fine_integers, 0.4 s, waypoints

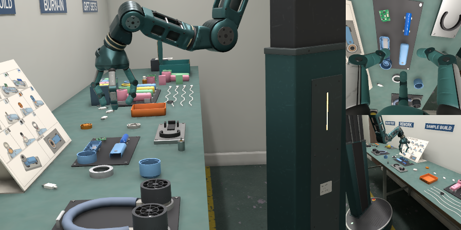R 208 421 141, 0 0 -100, -85 -52 0, 64, tips 0 -40 153, 35 20 153, -35 20 153. Base. Camera -981 969 379, 83 -51 -21, -53 -84 -5
20793,42113,14085,-27366,15371,-11,6372,0,-4007,15270,3487,2013,15257,-3476,2007,15258,0,0,0

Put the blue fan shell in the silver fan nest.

20753,42188,14050,-27371,15377,-11,6426,0,-4031,15275,3542,1987,15263,-3529,1980,15263,9745,1111,2389
